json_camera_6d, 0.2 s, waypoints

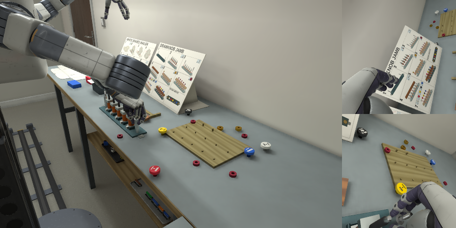R -143 28 1009, 5 91 41, 100 -1 -10, 9, tips 15 34 124, 24 57 126, 6 59 125, -10 43 56, -22 42 51. L -299 -524 1321, 0 91 42, -97 -10 22, 96, tips 15 12 123, 21 -106 124, 4 -106 125, -13 -107 122, -28 -104 102. Base. Camera 509, -1 -91 -42
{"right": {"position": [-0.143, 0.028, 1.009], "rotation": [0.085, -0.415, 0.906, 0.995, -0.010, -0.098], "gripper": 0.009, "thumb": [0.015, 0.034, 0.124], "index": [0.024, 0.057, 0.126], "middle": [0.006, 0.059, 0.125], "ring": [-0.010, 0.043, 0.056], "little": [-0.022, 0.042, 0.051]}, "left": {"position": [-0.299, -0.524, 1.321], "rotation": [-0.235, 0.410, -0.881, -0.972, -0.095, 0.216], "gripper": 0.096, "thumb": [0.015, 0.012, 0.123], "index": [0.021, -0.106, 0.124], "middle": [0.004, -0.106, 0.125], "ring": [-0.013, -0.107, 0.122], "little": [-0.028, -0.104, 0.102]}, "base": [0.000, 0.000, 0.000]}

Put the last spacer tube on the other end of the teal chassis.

{"right": {"position": [-0.143, 0.028, 1.009], "rotation": [0.077, -0.416, 0.906, 0.996, -0.013, -0.090], "gripper": 0.000, "thumb": [0.016, 0.037, 0.123], "index": [0.024, 0.055, 0.125], "middle": [0.006, 0.058, 0.124], "ring": [-0.010, 0.042, 0.055], "little": [-0.021, 0.041, 0.052]}, "left": {"position": [-0.299, -0.524, 1.321], "rotation": [-0.235, 0.410, -0.881, -0.972, -0.095, 0.215], "gripper": 0.096, "thumb": [0.015, 0.012, 0.123], "index": [0.021, -0.106, 0.124], "middle": [0.004, -0.106, 0.125], "ring": [-0.013, -0.107, 0.122], "little": [-0.028, -0.104, 0.102]}, "base": [0.000, 0.000, 0.000]}
